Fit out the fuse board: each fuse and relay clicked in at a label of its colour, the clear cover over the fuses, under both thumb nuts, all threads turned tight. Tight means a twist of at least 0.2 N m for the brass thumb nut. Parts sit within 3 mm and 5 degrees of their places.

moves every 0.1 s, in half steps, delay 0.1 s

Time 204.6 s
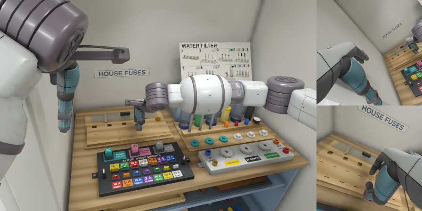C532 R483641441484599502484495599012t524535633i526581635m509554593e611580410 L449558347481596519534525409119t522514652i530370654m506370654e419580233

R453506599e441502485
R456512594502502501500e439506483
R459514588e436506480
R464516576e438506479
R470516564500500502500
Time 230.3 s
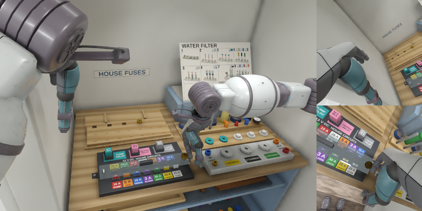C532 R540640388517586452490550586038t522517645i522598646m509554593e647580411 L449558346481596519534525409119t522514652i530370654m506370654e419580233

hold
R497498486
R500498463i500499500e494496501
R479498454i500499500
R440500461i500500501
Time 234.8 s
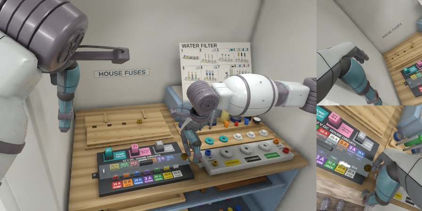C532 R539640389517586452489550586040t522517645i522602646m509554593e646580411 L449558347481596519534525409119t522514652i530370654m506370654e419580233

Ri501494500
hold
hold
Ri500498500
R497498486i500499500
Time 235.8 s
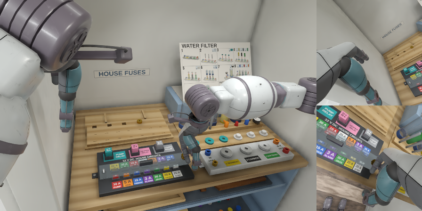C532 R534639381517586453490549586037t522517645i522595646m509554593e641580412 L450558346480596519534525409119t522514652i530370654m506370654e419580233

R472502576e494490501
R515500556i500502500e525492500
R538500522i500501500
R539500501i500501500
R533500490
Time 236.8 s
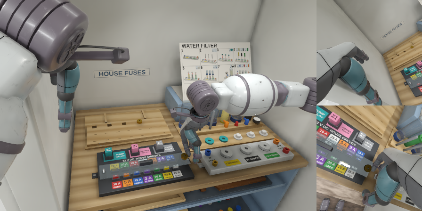C532 R539640389517586453489550586040t522517645i522602646m509554593e646580412 L449558347481596519534525409119t522514652i530370654m506370654e419580233

R480498449i501494500e470500503
R438500463e431500506
R418502502e421500504
R437504556i500502500e449498501
R477500577i499504500e496492501
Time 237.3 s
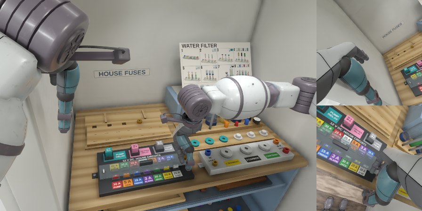C532 R529640383518586452489550586037t522517645i523594646m509554593e636580412 L449558346481596519534525409119t522514652i530370654m506370654e419580233

R515500556i499504500
R536500522
R539500499
R533500490
R532502487i500498500
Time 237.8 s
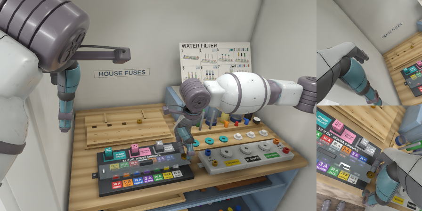C532 R534640393517586452489550586041t522517645i522602646m509554593e640579412 L449558347481596519534525409119t522514652i530370654m506370654e419580233

R530504481i500495500
R526502471i501494500
R517500459i501493500
R508498447i501492500e498500500
R481498451e470498503
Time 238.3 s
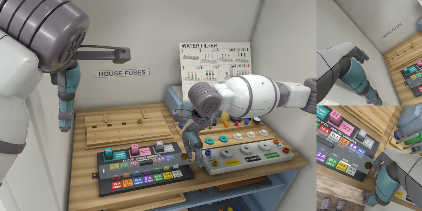C532 R540640387517586452489550586039t522517645i522600646m509554593e646580411 L449558347481596519534525409119t522514652i530370654m506370654e419580233

R438498463e430502506
R420502500e421504504
R436504554i500501500e453498503
R477500577i500503500
R515500556i500504500
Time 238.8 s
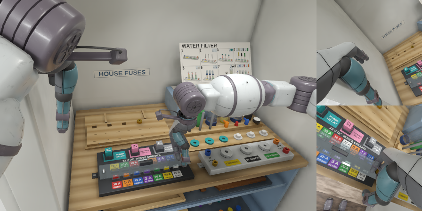C532 R527640388518586452489550586037t522517645i522595646m509554593e634580412 L448559346481596519534525409119t522514652i530370654m506370654e419580233

R536500522
R539500501
R533500490
R532502487i499498500
R530504479
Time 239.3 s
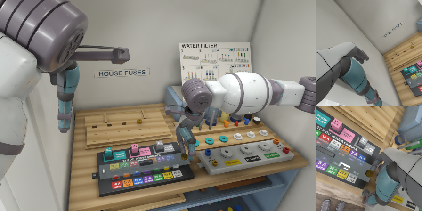C532 R535640393517586453489550586041t522517645i522604646m509554593e642579412 L449558347481596519534525409119t522514652i530370654m506370654e419580233

R526502471i500494500
R516500472i500492500
hold
R498500492i500494500
Ri500496500
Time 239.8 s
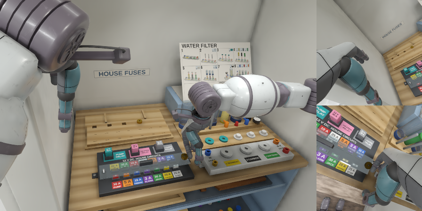C532 R540640388517586452489550586039t522517645i522599647m509554593e647580411 L449558346481596519534525409119t522514652i530370654m506370654e419580233

R498500499
hold
R499498486e496494501
R500498463i500499499e494496501
R479498455e470500503
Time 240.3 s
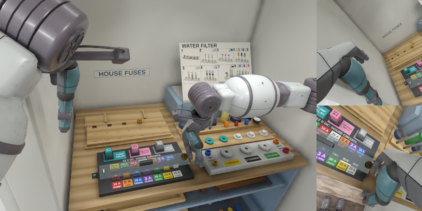C532 R540640387518586452490550586038t522517645i522597647m509554593e646580411 L449558347481596519534525409119t522514652i530370654m506370654e419580233

R440502463e429506504
R422504500i499501500e423504503
R436504554i499502500e453498503
R475500578i499503500e494494501
R513500557e525496500
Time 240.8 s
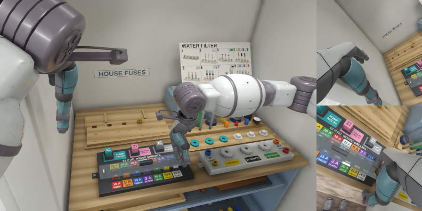C532 R527640388518586452489550586038t522517645i522597646m509554593e634580412 L448559346481596519534525409119t522514652i530370654m506370654e419580233

R536498524e539496499
R539500501
R533500490
R530504487i500498501
R528504481
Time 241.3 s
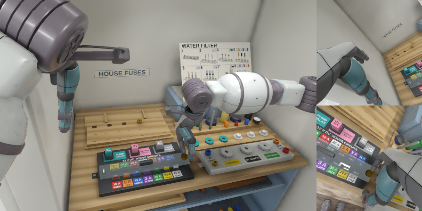C532 R535640392517586453489549586041t522517645i522603646m509554593e642579412 L449558347481596519534525409119t522514652i530370654m506370654e419580233

R528504471i501494501
R518500471i501492500
R506500480i501491500
hold
hold
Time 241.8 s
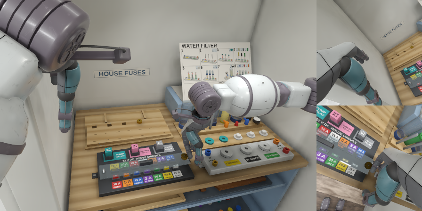C532 R540640388517586453489550586038t522517645i522597647m509554593e647580411 L449558346481596519534525409119t522514652i530370654m506370654e419580233

R498500499
R499498506t501503494i501499494
R504492519t502507489i502496489
R504490526502498501500t502509490i502494490
R500492518510500506500t501510494i502492494
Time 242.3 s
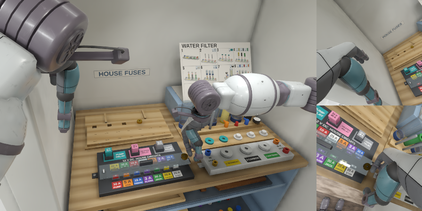C532 R540639390518586452489550586031t523522637i524593639m509554593e647579411 L449558346481596519534525409119t522514652i530370654m506370654e419580233

R494500510518500508500t500500501i500500501m500500499
R490506509523500511500t500496501i500498500m499500500e502492500
R486512509527498512500t500498499i500498499
R485518514530498514500t500502497i500499498
R484522512532498513500t500504498i500498499
